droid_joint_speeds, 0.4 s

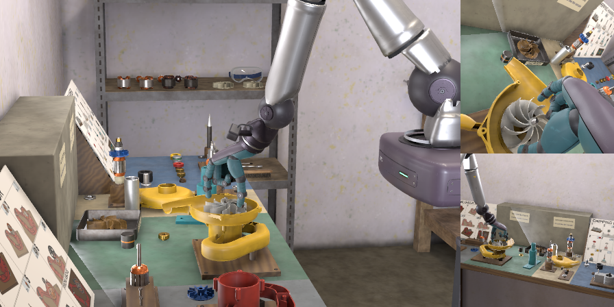R joints 19 40 -10 125 19 -21 5, 437 -223 130, 4 0 -100, 66 -75 2, 51, tips 15 2 124, 15 92 125, 6 44 74, -10 40 66, -21 39 60. Torso joints 834. Base. Camera 684 1329 604, -16 -96 -23, -99 16 1

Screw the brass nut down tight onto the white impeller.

[1.05, 0.06, 0.82, -0.40, -1.26, 0.31, -0.12, 0.47, 0.000, 0.000, 0.000, 0.000, 0.000, 0.000, 0.000, 0.000, 0.000, 0.000, 0.000, 0.000, 0.000, 0.000, 0.000, 0.000, 0.000, 0.000, 0.000]
